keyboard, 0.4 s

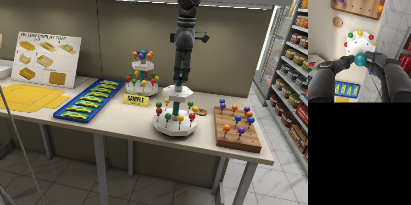R 111 260 726, 0 100 0, -7 0 -100, 24, tips 0 -24 176, 15 23 178, -15 23 177. Base. Camera 464, 2 46 89, 100 -5 0

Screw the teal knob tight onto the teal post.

> d2 s1 e41 x15
